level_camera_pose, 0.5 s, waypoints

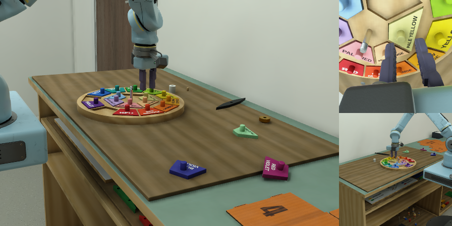R -61 295 1156, 0 100 0, 71 0 71, 25. Base. Camera 1126, 1 31 95, 100 -4 0
R485574539500600500571500571025 B500500500

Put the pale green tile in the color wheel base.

R507569520500600500598500520025
